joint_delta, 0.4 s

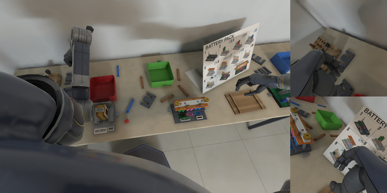R joints 40 72 -82 25 120 -82 -89, 590 -323 992, -9 15 -98, 38 92 11, 32, tips 15 23 124, 24 70 125, 6 70 125, -10 40 66, -22 40 59. L joints 52 34 -27 86 -20 -102 64, 415 541 1017, 0 0 -100, 14 -99 0, 23, tips 15 -28 124, 23 -66 125, 7 -66 125, -10 -41 66, -21 -40 59. Torso joints 718. Base. Head 22 62. Camera 94 24 1560, 43 17 -88, 37 -93 0

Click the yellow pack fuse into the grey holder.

R500500500499500500500501t500500500m500500500r500500500l500500500 L590503534479471484534499t500500500i500501500m500500500r500500500l499500499 B500500500 E500500
